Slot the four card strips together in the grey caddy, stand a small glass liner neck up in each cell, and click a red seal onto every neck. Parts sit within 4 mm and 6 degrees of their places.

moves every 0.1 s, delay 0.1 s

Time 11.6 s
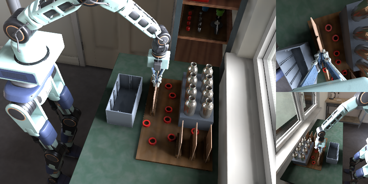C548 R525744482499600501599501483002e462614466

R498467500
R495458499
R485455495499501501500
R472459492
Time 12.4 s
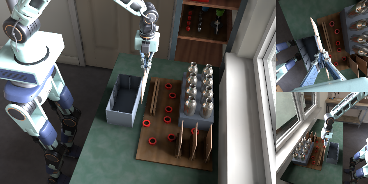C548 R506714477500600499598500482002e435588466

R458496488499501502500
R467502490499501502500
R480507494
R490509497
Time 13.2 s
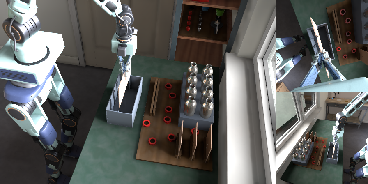C548 R487716472498600497598501480002e427583467

R501500501
hold
hold
hold
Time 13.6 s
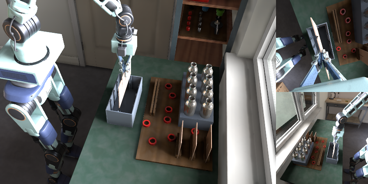C548 R487716472498600497598501480002e427583467

R500501500
R500503500
R500505500
R500505500
R500505500
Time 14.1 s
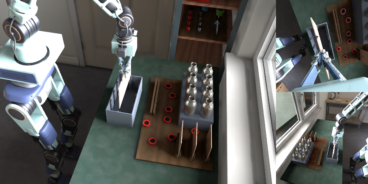C548 R487718472498600497598501480002e428584467

R500505500
R500505501
R500504502
R500504503500500500500
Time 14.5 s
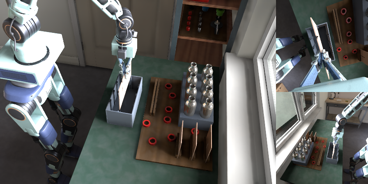C548 R487719472499600497598501480002e429585466

R500504501501500500500
R500504498502500500500
R500505497
R499505497501500499500
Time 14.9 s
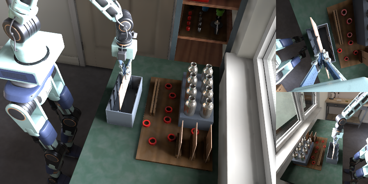C548 R487721472499600500598501480002e430585464

R499505498
R499505499
R500506499
R500506500
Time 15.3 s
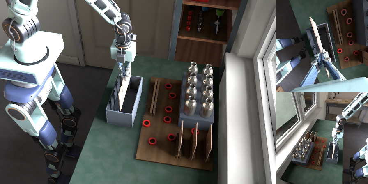C548 R487722471500600501598500480002e430586463

R500499502500500500500
hold
hold
hold
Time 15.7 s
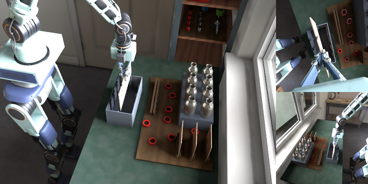C548 R487722472500600501598500480002e430586464

hold
hold
R500495499498500501500
R500491499497500501500
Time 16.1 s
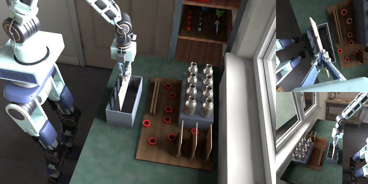C548 R487722471500600501598500480002e430586464

R500489500495500501500
R500490500493500502500
R500492499493500502500
R500494498494501502500
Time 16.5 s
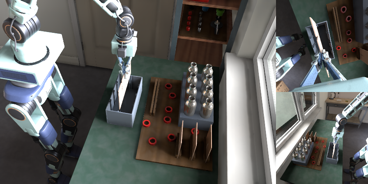C548 R487718471497600493598501480002e428584468

R500495499496501501500
R501497500497500500500
hold
hold
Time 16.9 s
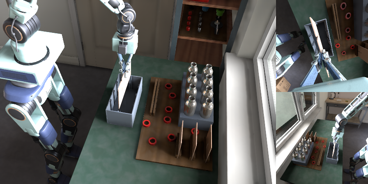C548 R487716471496599487598501479002e429584470

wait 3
R499501499
R499503499501500500500
R499505500
R500506500
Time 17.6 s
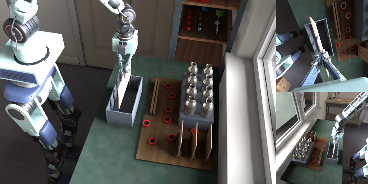C548 R487716470496599487598501479002e429584470

R500505500
R500505500
R500505501
R501504503
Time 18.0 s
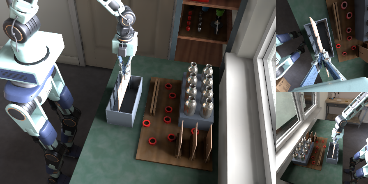C548 R487719470496599488598501479002e430585470

R501503503
R500503501501500499500
R499503498503500499500
R500503498503500499500
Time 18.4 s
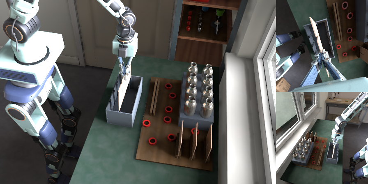C548 R487720471497599488598501479002e431585470

R500503498502500500500
R499504499501500500500
R499505499
R500505499
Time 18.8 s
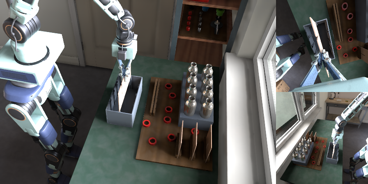C548 R487722470497600491598501479002e432586468

R500503499
hold
hold
hold
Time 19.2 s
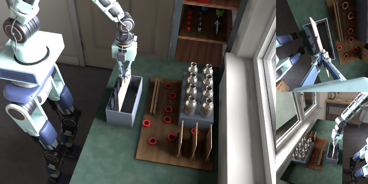C548 R487723470497600491598501479002e432586468

R500506500
R500514500
R500522500
R500526500
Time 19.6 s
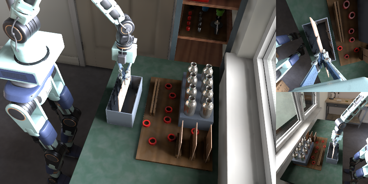C548 R487727470497600491598501479002e434587467

R500528500
R500527500
R500523500
R500518499
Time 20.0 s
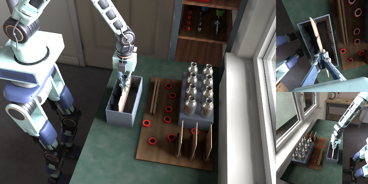C548 R486741470497600491598501479002e444595467

R500513500
R500509500
R500505500
R500502500
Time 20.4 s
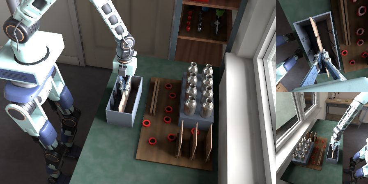C548 R486744470497600492598501479002e447597468

hold
hold
R500500500
hold
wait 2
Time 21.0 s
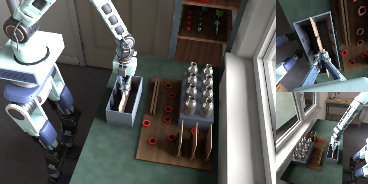C548 R486744470497600491598501479002e447597468

R501500500500500500513
hold
R500500500
hold
R500497500500500500540
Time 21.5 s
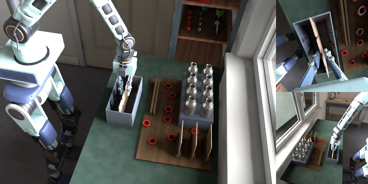C548 R486745470497600491598501479019e447597468

R499489500500500500540
R501479497500502500540
R506469492501505500540
R513466487502509500540
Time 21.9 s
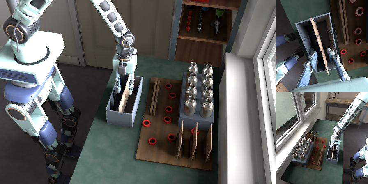C548 R487738469497600492597501477057e441593466

R520471481503514499540
R524479478503517499540
R525485477503518499539
R525491477503518499500
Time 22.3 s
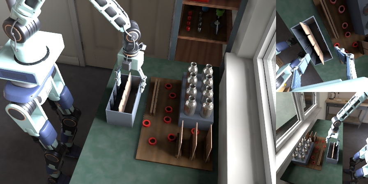C548 R495727462497600495591501460107e438591462

R525494477503518498500
R525497476502518498500
R525498476502518498500
R525500476502518497500
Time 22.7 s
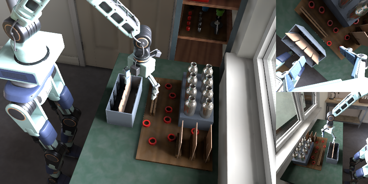C548 R506724451499600500577501436131e441595457

R525501476502518497500
R525501477502517497500
R525502477501517497500
R525503476501517497500
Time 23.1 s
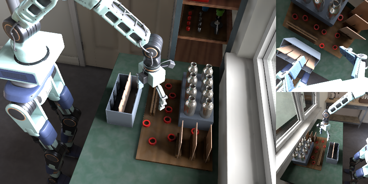C548 R518724440503600504554502416131e447603451

R525503477501518497500
R525503476501518497500
R525502477500518496500
R525502476500518496500
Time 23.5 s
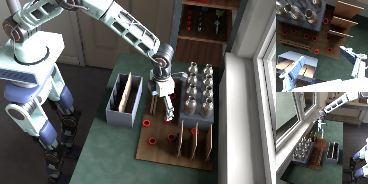C548 R528725431507600505532502405131e452609449

R525503477500517496500
R525506477500517496500
R525508477500517496500
R522511478499516497500
